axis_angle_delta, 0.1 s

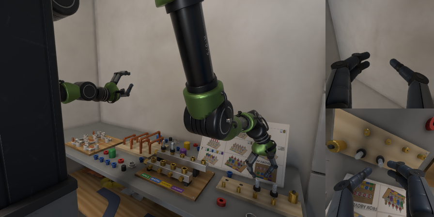R 587 -352 91, -3 4 -100, -46 89 5, 33, tips 0 -26 146, 12 24 147, -12 24 147. L 394 221 479, 88 0 47, 47 0 -88, 44, tips 0 31 145, 12 -30 147, -12 -30 147. Base. Camera -195 -395 481, 81 56 -17, 57 -82 0

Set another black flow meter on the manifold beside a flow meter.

right position: -0.1 0.1 -1.3; rotation: 0.89 -0.46 0.00 0.5; gripper: 3.4; thumb: 0.0 0.0 0.0; index: 0.0 0.1 0.0; middle: 0.0 0.0 0.0
left position: 0.0 0.0 0.0; gripper: 4.4; thumb: 0.0 0.0 0.0; index: 0.0 0.0 0.0; middle: 0.0 0.0 0.0
base: 0.0 0.0 0.0
